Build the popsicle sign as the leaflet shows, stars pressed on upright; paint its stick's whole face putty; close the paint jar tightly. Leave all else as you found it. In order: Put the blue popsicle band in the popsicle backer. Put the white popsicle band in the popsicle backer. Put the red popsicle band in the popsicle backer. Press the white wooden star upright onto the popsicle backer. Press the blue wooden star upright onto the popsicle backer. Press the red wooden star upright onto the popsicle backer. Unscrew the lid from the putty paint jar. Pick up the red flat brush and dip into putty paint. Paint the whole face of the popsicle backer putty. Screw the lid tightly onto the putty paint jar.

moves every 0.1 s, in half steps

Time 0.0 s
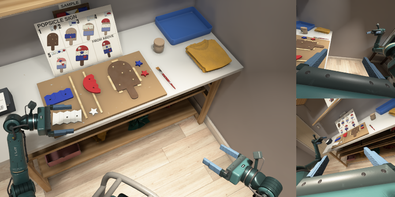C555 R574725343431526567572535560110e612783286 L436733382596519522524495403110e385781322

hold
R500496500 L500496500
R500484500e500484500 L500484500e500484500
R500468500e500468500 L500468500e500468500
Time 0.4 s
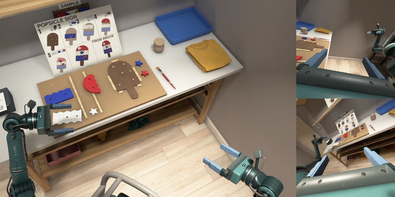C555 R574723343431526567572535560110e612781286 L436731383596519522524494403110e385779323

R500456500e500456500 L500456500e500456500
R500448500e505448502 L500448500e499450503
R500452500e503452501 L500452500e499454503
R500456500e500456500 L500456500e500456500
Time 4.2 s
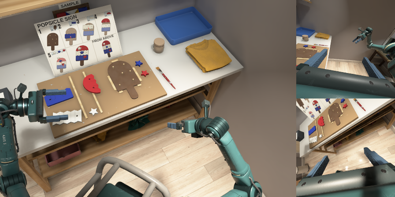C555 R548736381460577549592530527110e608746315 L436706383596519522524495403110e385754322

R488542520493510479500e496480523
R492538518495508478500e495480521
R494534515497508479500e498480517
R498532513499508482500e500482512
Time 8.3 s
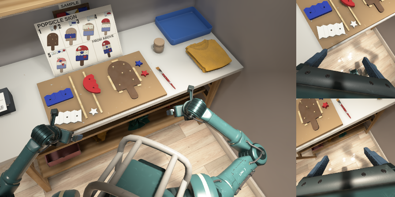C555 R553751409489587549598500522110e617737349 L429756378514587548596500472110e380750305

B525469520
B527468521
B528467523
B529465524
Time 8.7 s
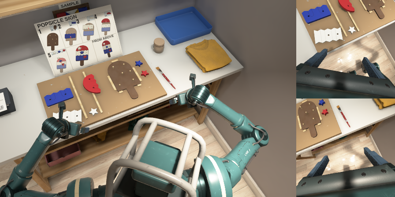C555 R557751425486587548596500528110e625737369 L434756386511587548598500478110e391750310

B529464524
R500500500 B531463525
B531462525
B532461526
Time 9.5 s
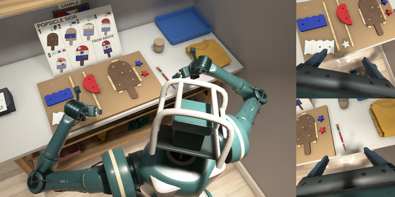C555 R561751464479587545591500542110e637737420 L446756407503587550600500494110e415750325

B532461527
B531462526
B531462525
B531463524
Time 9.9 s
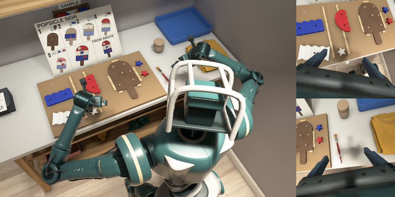C555 R560751484475587543587500549110e639737446 L451756418499587550600500502110e426750334

B530464524
B528466523
B527468522
B526469521
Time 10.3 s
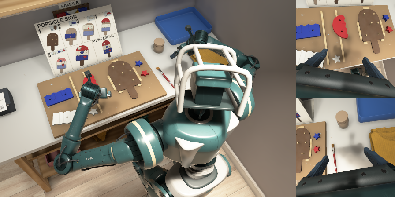C555 R559751502472587541583500555110e640737469 L454756429496587549600500509110e435750343

B525470520
B522472518
B521474517
B519477516
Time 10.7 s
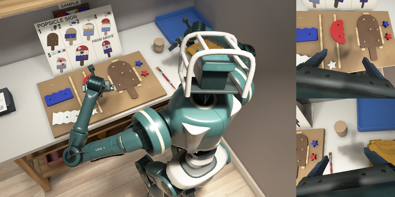C555 R557751517470587540580500560110e640737489 L456756437493587549599500514110e442750351

B517479514
B515481512
B514483511
B512486510
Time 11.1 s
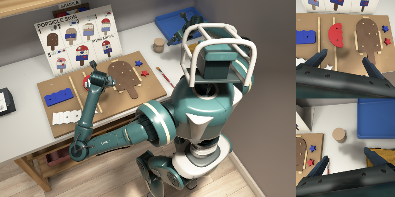C555 R555751527468587538578500563110e639737502 L457756443491587549598500518110e447750356

B509489508
B506492505
B504494504
B503497502
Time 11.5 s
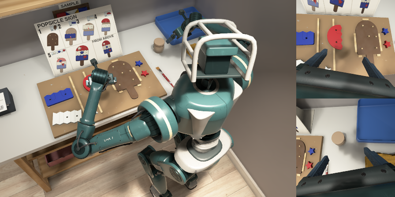C555 R554751531468587538576500565110e638737508 L458756446490587549598500520110e449750359

hold
hold
hold
hold
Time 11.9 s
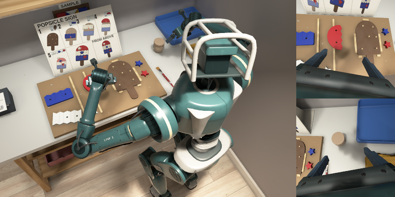C555 R553751531468587538576500565110e638737508 L458756446490587549598500520110e449750359

hold
hold
E508504
E532516
E565534
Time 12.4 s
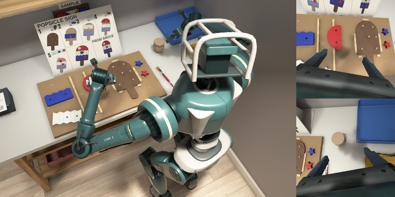C555 R553751532468587538576500565110e638737508 L458756446490587549598500520110e449750359

E596550
E615560
E617561
E600552
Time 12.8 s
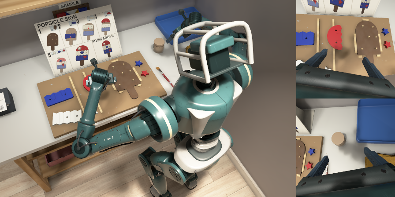C555 R553751532468587538576500565110e638737508 L458756446490587549598500520110e449750359

E568535
hold
hold
hold
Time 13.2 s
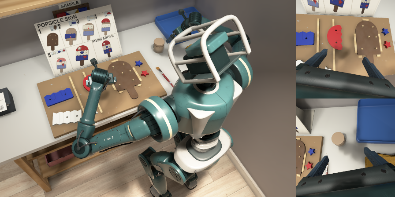C555 R553751532468587538576500565110e638737508 L458756446490587549598500520110e449750359

hold
hold
hold
L476508501494516503472
L448516501487534507500
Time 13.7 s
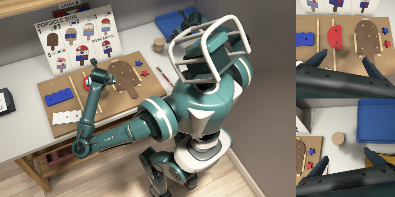C555 R553751531468587538576500565110e638737508 L456756446492588548599501516110e449750359

L421524500480550508500
L402528498476560513500
L391530498474568514500
L388532498472570514500
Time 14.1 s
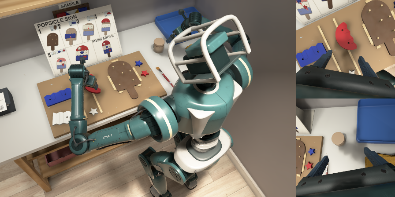C555 R553751531468587538576500565110e638737508 L436762446502594534596508473082e446745362

L388532498472570514500e484468561
L390530500473570515500e486462565
L388530498474568517500e488460571
L394528498476564515500e494462576
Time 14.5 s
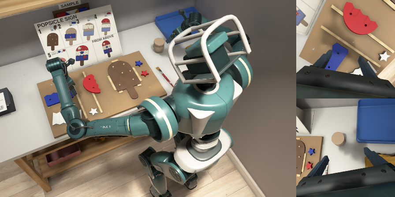C555 R553751531468587538576500565110e638737508 L412769446505599512569506428082e443738376

L415522500480552511500
L443514500486536508500
L469506500493518507500
hold
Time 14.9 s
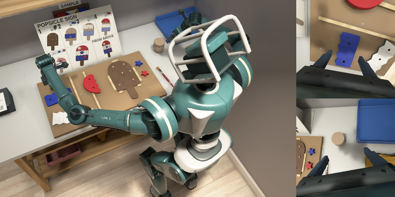C555 R553751532468587538576500565110e638737508 L398772446501600501545500411082e443732387

hold
L500500500499500501500
hold
L500502500
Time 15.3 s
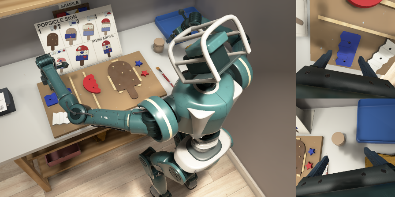C555 R553751531468587538576500565110e638737508 L398772445500600500545500411082e443732387

L500518497
L500534492499500501500
L497542489
L497540492
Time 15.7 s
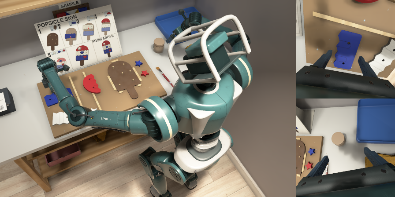C555 R553751532468587538576500565110e638737508 L398777444499600499545500411082e444735386

L500534494
L501526499
L500514500
L499504501499500499460
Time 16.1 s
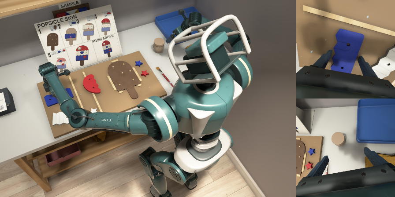C555 R553751532468587538576500565110e638737508 L398784443499600499545499411082e444737385

L499500501500500500460
L500500500500500500460
L501500499500500500460
L500496500500500500490
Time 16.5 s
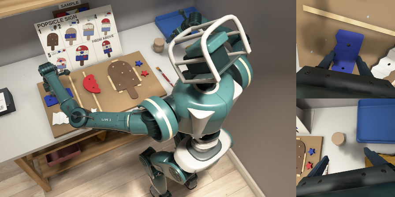C555 R553751531468587538576500565110e638737508 L398784443500600499545499411067e444737385

L500472500500500500490
L507448501500500500490
L538448510
L572464522
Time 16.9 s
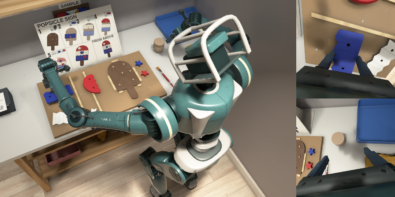C555 R553751532468587538576500565110e638737508 L401776444499600499545499411067e443735384

L599482529
L612494533500502500500e499504484
L617502533e497496492
L619502534e497488500
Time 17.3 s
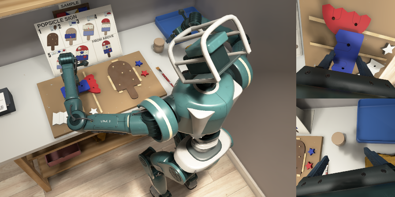C555 R553751532468587538576500565110e638737508 L424773451498600499544500410067e443736381

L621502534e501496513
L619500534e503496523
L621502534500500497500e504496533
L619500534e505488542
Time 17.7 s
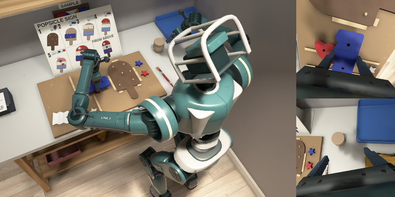C555 R553751531468587538576500565110e638737508 L449774458499600499544500410067e443734385

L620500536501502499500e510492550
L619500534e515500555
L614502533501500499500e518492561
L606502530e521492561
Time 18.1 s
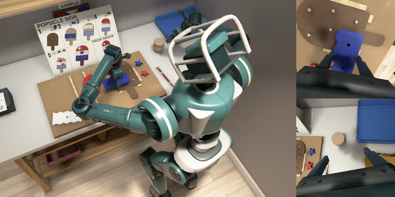C555 R553751532468587538576500565110e638737508 L475774466499600500544500410067e446733398

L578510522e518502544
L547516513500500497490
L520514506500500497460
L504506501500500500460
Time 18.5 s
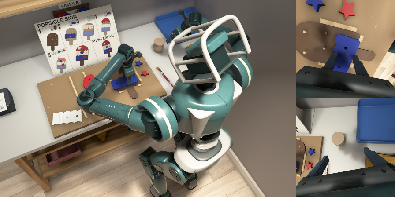C555 R553751532468587538576500565110e638737508 L487776469500600500544500410044e450734405

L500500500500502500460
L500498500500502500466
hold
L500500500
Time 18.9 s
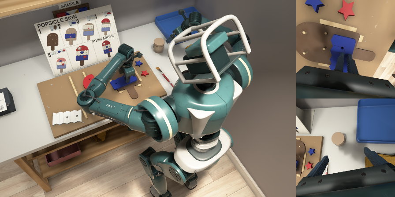C555 R553751532468587538576500565110e638737508 L487776469500600500543500410007e450734405

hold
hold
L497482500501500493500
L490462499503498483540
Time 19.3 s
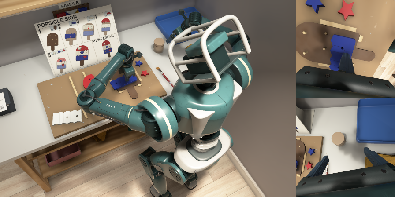C555 R553751532468587538576500565110e638737508 L487775469502600500543499410000e449733404

L473464498507494459540
L459478498510490434540
L456488498512490429540
L463490500513492442540
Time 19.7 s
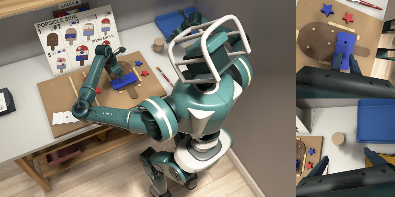C555 R553751531468587538576500565110e638737508 L480769468541591508546487412027e446737392

L479494501509496466540
L492498500501498487540
L500500500499500499540
hold
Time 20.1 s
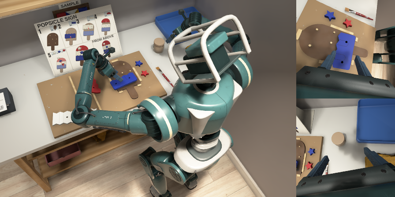C555 R553751532468587538576500565110e638737508 L477768469554583511545483412064e445739389

hold
hold
hold
hold
hold
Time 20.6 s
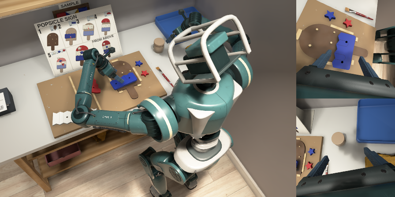C555 R553751532468587538576500565110e638737508 L477768469554583511545483412086e445739389

L507516501
L511532503503500500500
L511540503
L510538501
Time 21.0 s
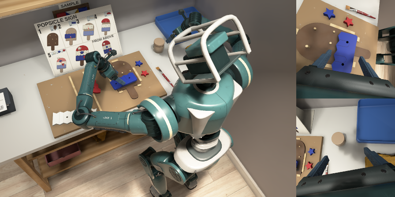C555 R553751532468587538576500565110e638737508 L479774469554583512545484412086e446741388

L506532500
L503524500
L500512500
hold
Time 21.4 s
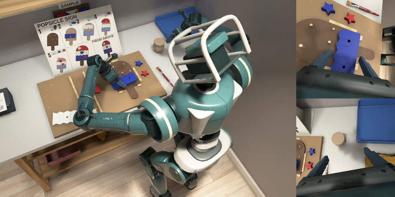C555 R553751532468587538576500565110e638737508 L479779469554583512545484412086e447744388

hold
L500500500500500500460
L500500500500500500460
L500500500500500500460
L500500500500500500460
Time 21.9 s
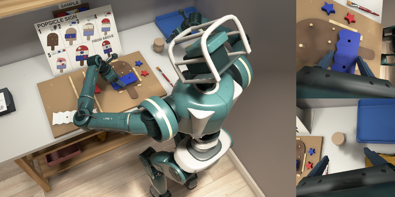C555 R553751532468587538576500565110e638737508 L479779469554583512545484412071e447744388

L500500500500500500490
L500500500500500500490
L500496500500500500490
L506474500503500503500
L511454500507502510500
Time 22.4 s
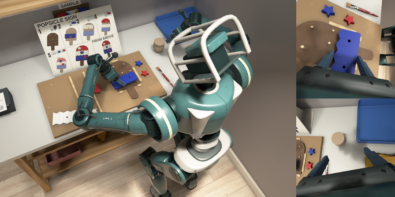C555 R553751532468587538576500565110e638737508 L480776469553584514545486412070e446743388

L521472499513504518500
L525506497517506523500
L518514499511504514500
hold
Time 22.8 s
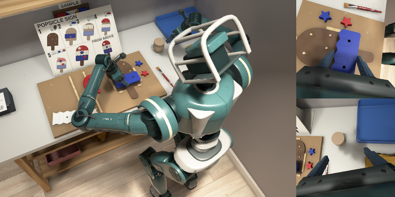C555 R553751531468587538576500565110e638737508 L484775469543588520543499410070e446742386

hold
hold
L501506499503500500500
L501514499
L500520500501500501500
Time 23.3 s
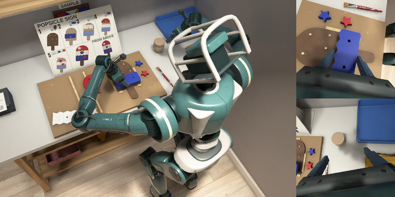C555 R553751532468587538576500565110e638737508 L485776469543588521543500410070e446742385

L500520500
L500520500
L500518500
L499512499
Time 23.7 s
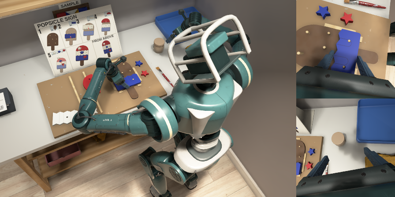C555 R553751532468587538576500565110e638737508 L485781469542588521543500410070e446744385

L500504500500500500510
L500502500500500500509
hold
hold
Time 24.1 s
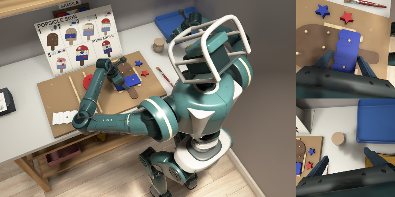C555 R553751532468587538576500565110e638737508 L485782469542588521543500410079e446744384

hold
hold
L499472499
L494446494500500503500
L469446474499504507500
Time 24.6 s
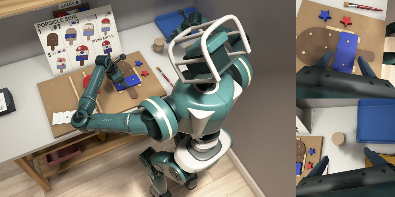C555 R553751532468587538576500565110e638737508 L483774468541589520543501410079e445742385

L439464450496508513500
L415482432494510517500
L404494423493512518503
L400500419491512520500
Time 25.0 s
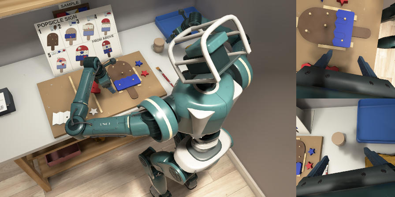C555 R553751532468587538576500565110e638737508 L465771453531594514535502407082e442736374

L399502418493512521500
L401500420493512521500
L399500418491512523500
L400500419490512521500
